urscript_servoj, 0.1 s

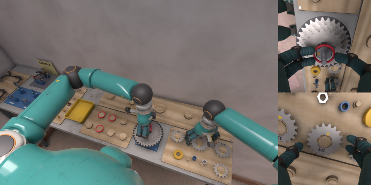R joints 64 75 -63 117 84 -81 -57, 393 -277 31, -1 2 -100, -38 93 2, 90, tips 0 -54 145, 12 53 147, -12 53 147. L joints 94 26 -70 107 -93 93 99, 340 -48 108, 2 0 -100, 100 0 2, 34, tips 0 27 130, 12 -25 131, -12 -25 131. Torso joints 482. Base. Camera 13 -206 749, 59 31 -74, 36 -93 -10
servoj([1.1231, 1.3158, -1.0921, 2.0373, 1.4738, -1.4088, -0.9886]) # right
rq_move(74) # right
set_thumb([0.000, -0.054, 0.145]) # right
set_index([0.012, 0.053, 0.147]) # right
set_middle([-0.012, 0.053, 0.147]) # right
servoj([1.6350, 0.4620, -1.2223, 1.8705, -1.6173, 1.6205, 1.7278]) # left
rq_move(186) # left
set_thumb([0.000, 0.027, 0.130]) # left
set_index([0.012, -0.025, 0.131]) # left
set_middle([-0.012, -0.025, 0.131]) # left
set_torso([0.482])
set_base([0.000, 0.000, 0.0000])

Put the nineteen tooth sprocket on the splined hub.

servoj([1.1046, 1.2982, -1.1044, 2.0267, 1.4457, -1.3932, -0.9884]) # right
rq_move(73) # right
servoj([1.6303, 0.4603, -1.2268, 1.8735, -1.6235, 1.6172, 1.7308]) # left
rq_move(216) # left
set_thumb([0.000, 0.023, 0.129]) # left
set_index([0.012, -0.022, 0.130]) # left
set_middle([-0.012, -0.022, 0.130]) # left
